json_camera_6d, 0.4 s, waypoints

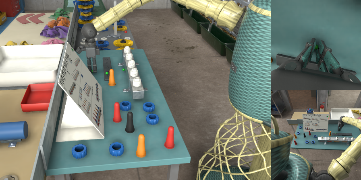R -256 -125 1603, -1 87 49, -14 -49 86, 12. Base. Camera 717, 2 -87 -50
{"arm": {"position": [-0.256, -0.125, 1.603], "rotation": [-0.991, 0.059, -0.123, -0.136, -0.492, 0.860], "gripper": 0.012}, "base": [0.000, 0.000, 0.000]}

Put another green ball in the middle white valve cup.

{"arm": {"position": [-0.249, -0.140, 1.594], "rotation": [-0.991, 0.059, -0.123, -0.136, -0.491, 0.860], "gripper": 0.009}, "base": [0.000, 0.000, 0.000]}
